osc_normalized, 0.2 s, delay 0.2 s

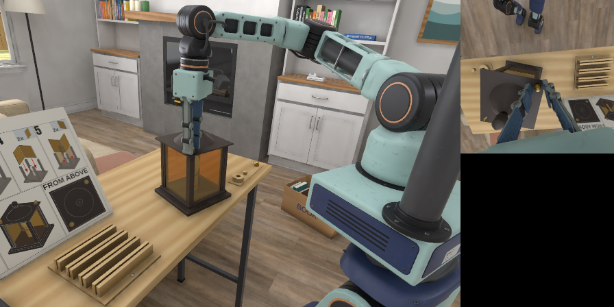R 392 281 1006, 1 1 -100, -64 76 0, 28. Base. Camera -228 571 1277, 77 -51 -39, -52 -85 8

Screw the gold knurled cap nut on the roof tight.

[0.000, 0.000, 0.000, 0.002, 0.001, 0.009, 0.82, 0.000, 0.000, 0.000]
